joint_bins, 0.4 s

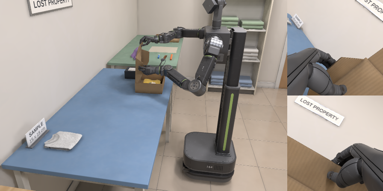R joints 84 34 -87 112 1 -64 97, 615 -12 350, 69 30 -66, 68 1 73, 0, tips 15 33 103, 21 44 105, 5 42 104, -8 36 47, -19 35 42. L joints 16 36 -38 115 141 47 -17, 578 151 223, 79 -61 0, -61 -79 0, 35, tips 13 -16 105, 19 -64 105, 5 -63 105, -8 -34 55, -18 -33 50. Torso joints 755. Base. Camera 227 1909 821, 17 -89 -42, -98 -19 -1

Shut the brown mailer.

115 130 125 134 90 124 138 0 128 128 128 128 128 128 128 128 128 128 128 128 128 128 128 128 128 128 127 128 128 128 111 128 128 128 128 128 128 128 128 128 128 128 128 128 128 128 128 128 128 128
